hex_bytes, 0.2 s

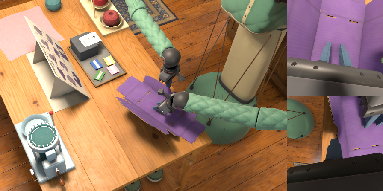R 227 1579 1204, 5 100 -3, -63 1 -77, 0. L 174 1622 1103, -46 80 38, 65 1 76, 23. Base. Camera 1641, 5 81 58, 100 -6 0

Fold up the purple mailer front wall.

7AD8F87E67FD9767FCFFF7FA7F9803800800800C8D800800800
